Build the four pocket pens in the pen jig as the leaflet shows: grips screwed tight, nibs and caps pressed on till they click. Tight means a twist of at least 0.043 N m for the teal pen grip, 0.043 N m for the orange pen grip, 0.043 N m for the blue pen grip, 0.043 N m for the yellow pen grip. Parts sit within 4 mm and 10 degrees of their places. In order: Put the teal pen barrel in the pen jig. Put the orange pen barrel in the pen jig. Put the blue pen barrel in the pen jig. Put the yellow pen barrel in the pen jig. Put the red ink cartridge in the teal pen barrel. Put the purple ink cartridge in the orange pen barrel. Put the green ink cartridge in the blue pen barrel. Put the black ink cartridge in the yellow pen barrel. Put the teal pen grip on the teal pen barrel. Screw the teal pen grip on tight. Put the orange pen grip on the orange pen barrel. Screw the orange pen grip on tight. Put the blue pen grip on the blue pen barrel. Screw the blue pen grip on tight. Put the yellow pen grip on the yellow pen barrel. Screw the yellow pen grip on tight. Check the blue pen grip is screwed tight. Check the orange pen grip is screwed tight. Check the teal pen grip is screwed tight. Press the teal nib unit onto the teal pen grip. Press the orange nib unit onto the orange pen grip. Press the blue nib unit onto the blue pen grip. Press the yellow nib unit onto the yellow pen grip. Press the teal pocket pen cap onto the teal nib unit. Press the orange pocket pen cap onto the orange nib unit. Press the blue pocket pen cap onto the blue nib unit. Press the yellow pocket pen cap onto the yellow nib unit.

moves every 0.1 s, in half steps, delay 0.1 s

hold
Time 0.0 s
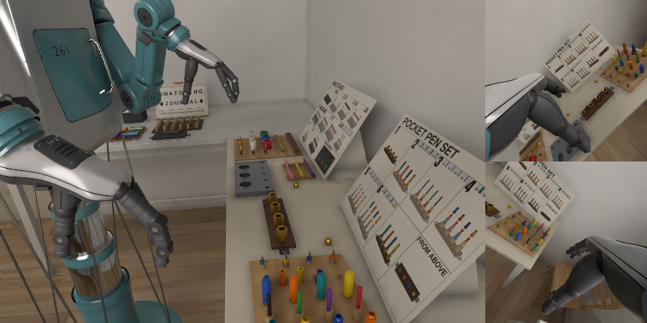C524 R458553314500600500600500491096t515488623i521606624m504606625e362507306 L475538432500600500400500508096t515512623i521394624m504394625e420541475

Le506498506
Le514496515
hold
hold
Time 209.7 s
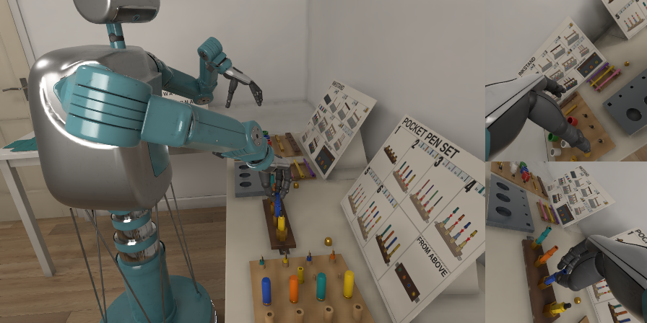C524 R513598417505600506570492571007t515535624i524556625m506558626e453521346 L494566532500600500400500497096t515512623i521394624m504394625e449562585

Ri500495500
Rt500503500i500500499m500498500
Rt500508499i499499499m500496499
Rt501512497i499498498m500494497
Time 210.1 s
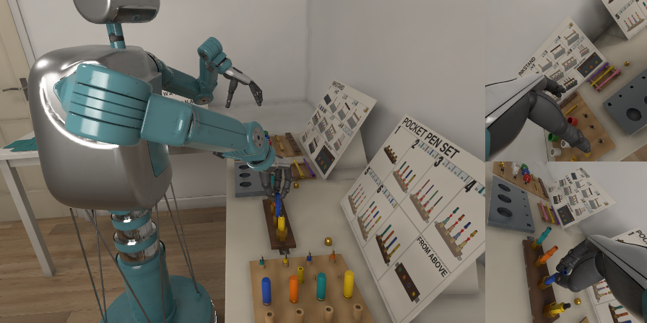C524 R513598417505600506570492571006t515534624i524552625m506558626e453521346 L494566532500600500400500497096t515512623i521394624m504394625e449562585

R500502500499508502500i499497499
R497502501499530502500i499496499m499494497e492530493
R497502501497554501500
R500502500498580499500e510548506
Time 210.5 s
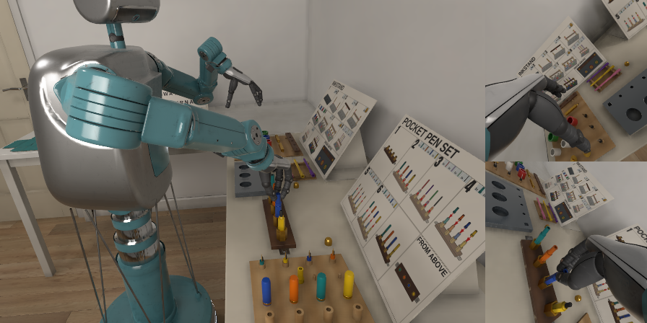C524 R512598417505600504580494560002t516538623i523552624m506558625e452525345 L494566532500600500400500497096t515512623i521394624m504394625e449562585

R502500501499600497500t500507498m500493498
R503500502501608498500
R502500504501608498500e585516572
R501502503498606499500
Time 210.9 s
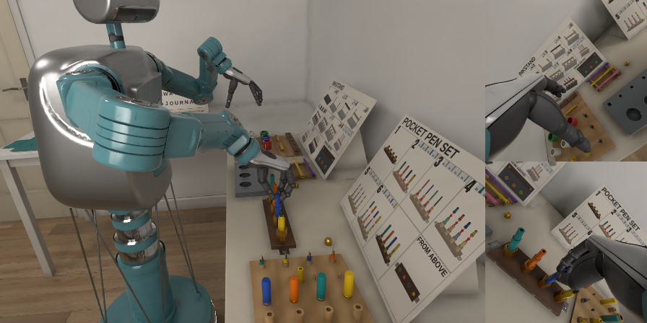C524 R513598417507600500599493491002t516537624i523551624m506557626e464532354 L494566532500600500400500497096t515512623i521394624m504394625e449562585

R501502503497606501500t500509497
R501502503496608502500e576498601
R501502503496606502500e566470602
R502502501496606502500e553454600
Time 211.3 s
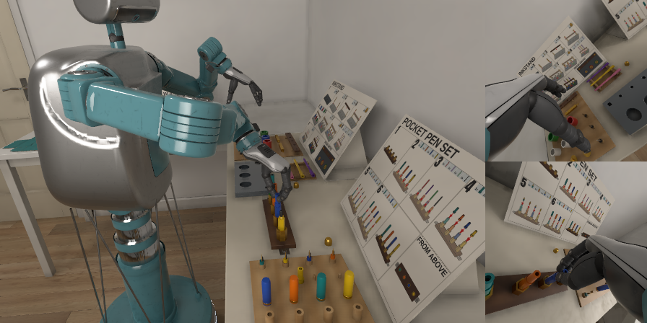C524 R513598417505600495563493423002t516537624i523551624m506557626e480532374 L494566532500600500400500497096t515512623i521394624m504394625e449562585

R500502500497608501500e539448592
R500500500497608501500e528452583
R503500499499606502500e518466568
R503500499500606500500e510494543
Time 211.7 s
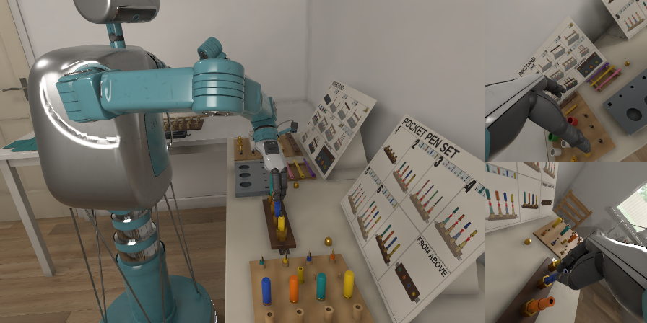C524 R513598417499600492488492401002t516537624i523551624m506557626e487522391 L494566532500600500400500497096t515512623i521394624m504394625e449562585

R503500499501606498500
R501500498500606500500
R501502498500604500500
R501502498500604500500
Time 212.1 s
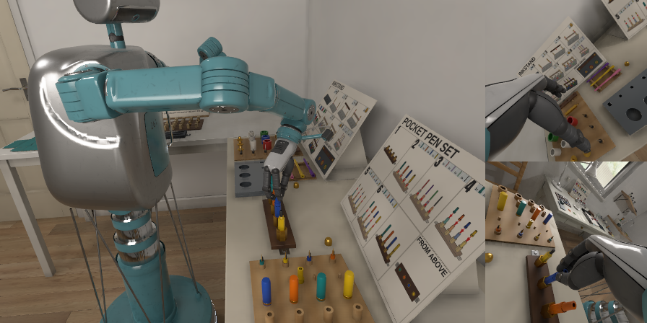C524 R514598417494600495420492440002t516537624i523551624m506557626e487528393 L494566532500600500400500497096t515512623i521394624m504394625e449562585

R499500497500606500500
R499500497500606500500t499509497m500493496e487510451
R499502497500604500500
R499502497500604500500
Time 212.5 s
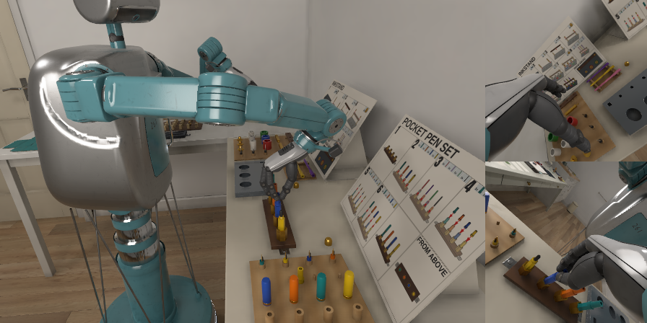C524 R514598417492600501401492515002t515537624i523551624m507557625e484530383 L494566532500600500400500497096t515512623i521394624m504394625e449562585

R499500497500606500500
R499500497500606500500
R498500496501606498500
R497500498501606498500
